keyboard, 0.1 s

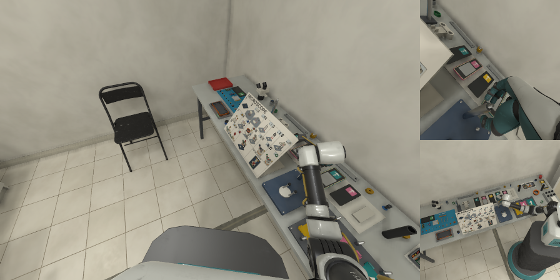R 477 615 378, 0 100 0, 80 0 61, 30, tips 15 24 124, 24 70 125, 6 70 125, -10 41 66, -22 39 59. Base. Camera 783, 0 76 65, 100 0 0

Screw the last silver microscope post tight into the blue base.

> d2 r13
